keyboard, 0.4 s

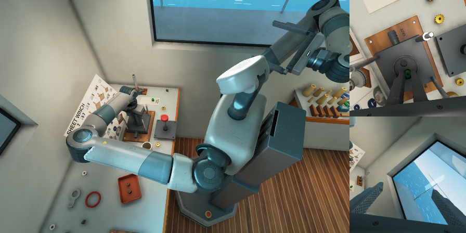R 344 377 607, -71 8 70, 48 -67 57, 128. L -236 894 575, 0 100 0, 94 0 -34, 16. Base. Camera 1783, 0 82 57, 100 0 0

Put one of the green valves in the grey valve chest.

L> a1 r3 x16
